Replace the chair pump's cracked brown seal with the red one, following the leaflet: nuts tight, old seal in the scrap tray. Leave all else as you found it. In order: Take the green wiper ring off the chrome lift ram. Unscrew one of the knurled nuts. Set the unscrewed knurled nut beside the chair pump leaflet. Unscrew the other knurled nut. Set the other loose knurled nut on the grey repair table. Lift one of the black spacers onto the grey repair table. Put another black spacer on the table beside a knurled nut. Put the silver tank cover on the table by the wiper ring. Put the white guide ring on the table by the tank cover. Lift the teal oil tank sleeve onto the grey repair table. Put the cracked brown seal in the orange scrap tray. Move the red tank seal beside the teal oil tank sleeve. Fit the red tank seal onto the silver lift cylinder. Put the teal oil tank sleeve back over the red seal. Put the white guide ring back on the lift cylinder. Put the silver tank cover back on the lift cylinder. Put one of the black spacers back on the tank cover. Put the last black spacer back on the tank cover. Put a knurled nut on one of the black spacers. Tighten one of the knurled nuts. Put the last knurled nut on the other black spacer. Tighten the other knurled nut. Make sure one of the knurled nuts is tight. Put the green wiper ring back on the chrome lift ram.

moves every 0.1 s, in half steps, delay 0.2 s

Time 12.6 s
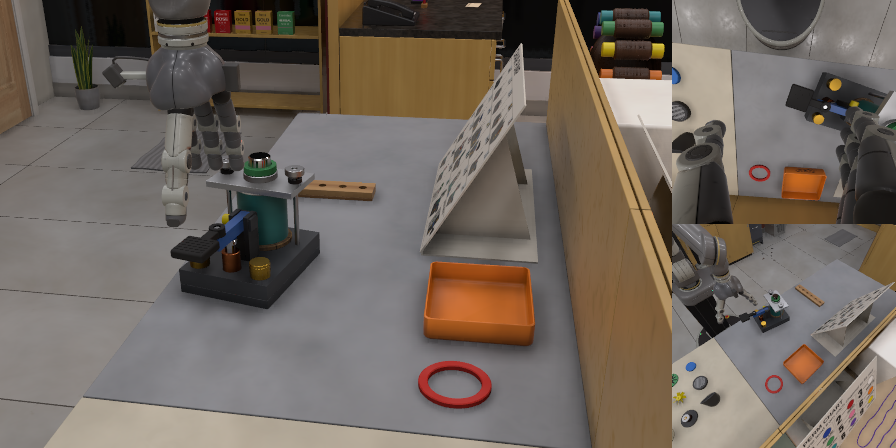C526 R455605493500600500512500599152t500408676i530590678m500590678r470590678e359513493

hold
R500496500
R500486500e500486500
R500474500e500472500
R500462500e500462500
R500452500e499460501
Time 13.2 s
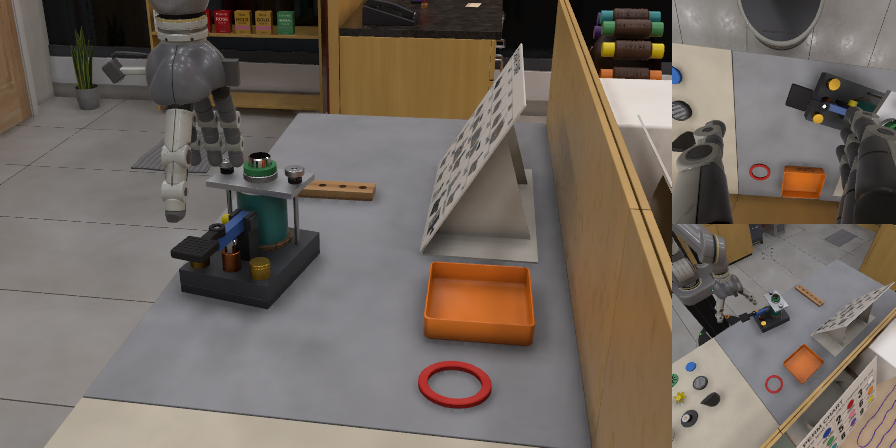C526 R455603493500600500512500599152t500408676i530590678m500590678r470590678e359511493

R500450500e497460500
R499456499e499462499
R499464499e500462500
R500464500e501462501
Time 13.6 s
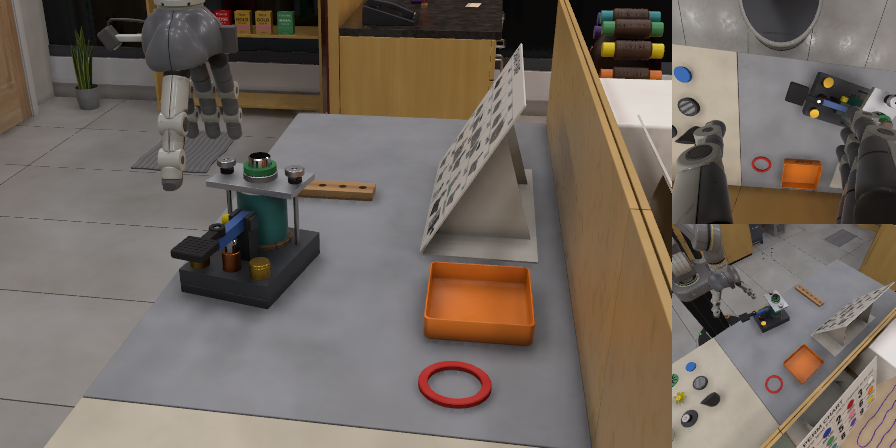C526 R455593493500600500512500599152t500408676i530590678m500590678r470590678e358503493

R500462500e501462501
R500460500e500462500
R500464500e501462499
R500462500e501460499
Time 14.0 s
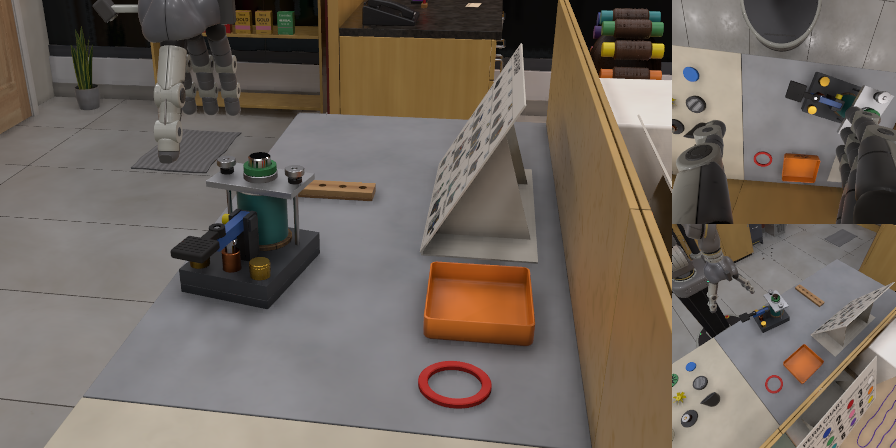C526 R455585493500600500512500599152t500408676i530590678m500590678r470590678e358494493

R500460500e500460500
R500460500e500460500
R500462500e500460500
R500464500e500460500
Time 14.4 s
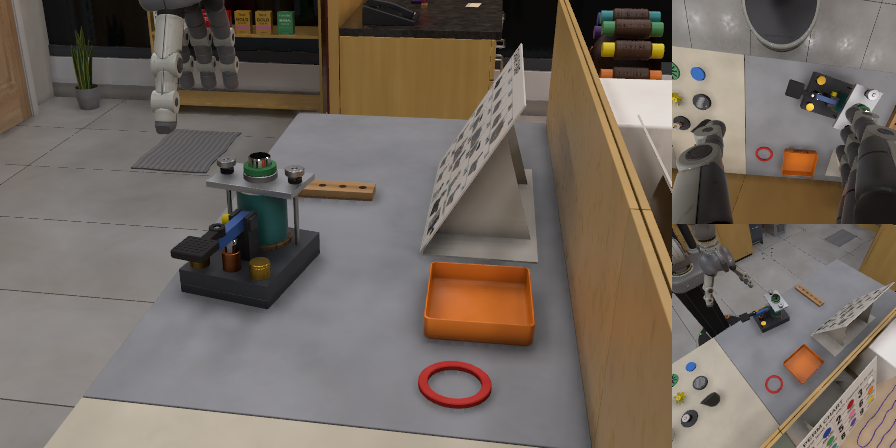C526 R455576493500600500512500599152t500408676i530590678m500590678r470590678e358485493

R500472500e503462500
R500484500e503474500
hold
hold
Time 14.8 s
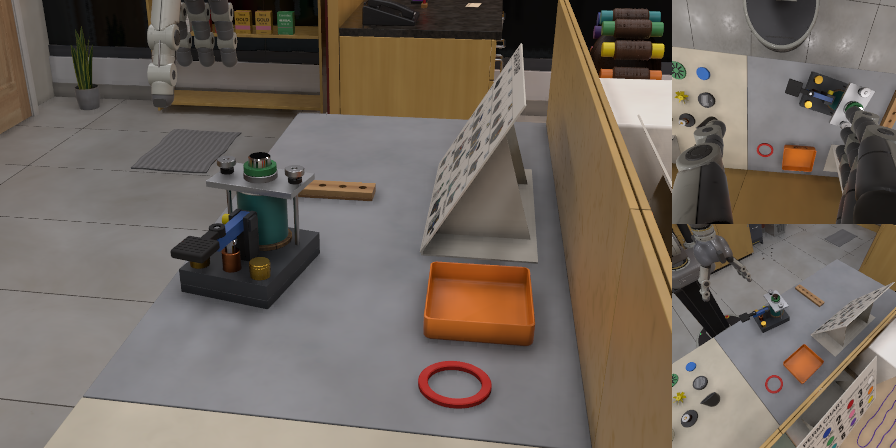C526 R455568493500600500512500599152t500408676i530590678m500590678r470590678e359477493

hold
hold
hold
B503500500
B514500500
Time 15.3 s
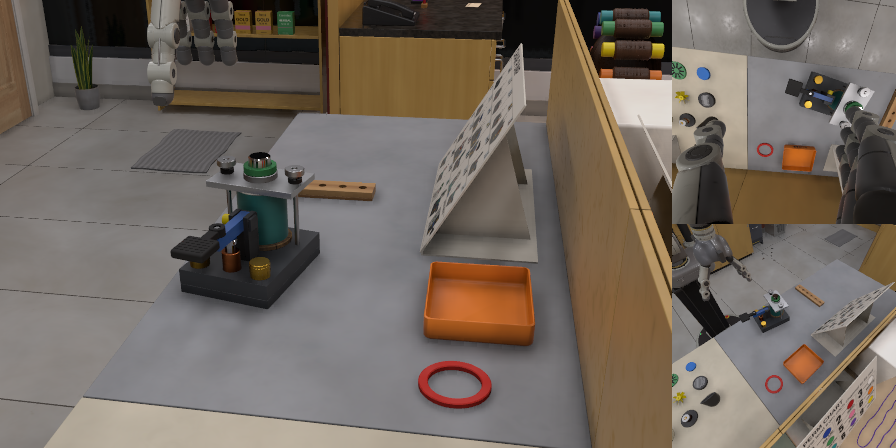C526 R455568493500600500512500599152t500408676i530590678m500590678r470590678e359475493

B524500500
B526500500
B517500500
hold
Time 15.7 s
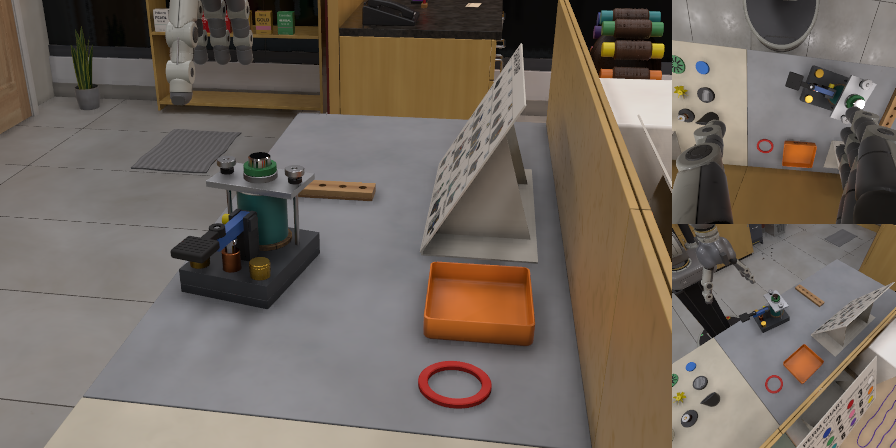C526 R462568492500600500512500599152t500408676i530590678m500590678r470590678e364475492

hold
hold
hold
hold
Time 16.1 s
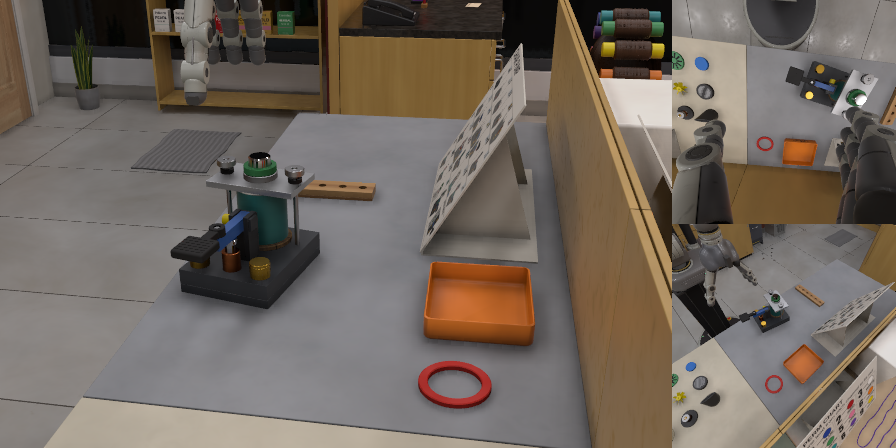C526 R464568491500600500512500599152t500408676i530590678m500590678r470590678e369475491

hold
hold
hold
hold
